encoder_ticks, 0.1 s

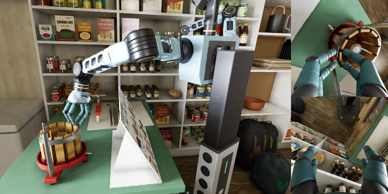R joints -20 146 35 122 -42 67 139, 376 -166 358, 0 0 -100, 0 100 0, 112, tips 19 -66 131, 19 66 131, -19 66 131, -19 -66 131. L joints 76 122 -98 104 -104 69 91, 200 657 168, -7 25 -97, -22 94 26, 15, tips 19 16 131, 19 -15 131, -19 -15 131, -19 16 131. Torso joints 875. Base. Camera -519 825 507, 76 -57 -31, -59 -81 3
1821,3714,2449,3431,1566,2810,3634,112,19,-66,131,19,66,131,-19,66,131,-19,-66,131,2914,3432,935,3236,866,2836,3083,15,19,16,131,19,-15,131,-19,-15,131,-19,16,131,875,0,0,2048

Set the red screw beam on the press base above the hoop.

1823,3713,2450,3430,1567,2813,3633,112,19,-66,131,19,66,131,-19,66,131,-19,-66,131,2922,3452,981,3256,878,2887,3066,39,19,32,131,19,-31,131,-19,-31,131,-19,31,131,873,0,0,2048
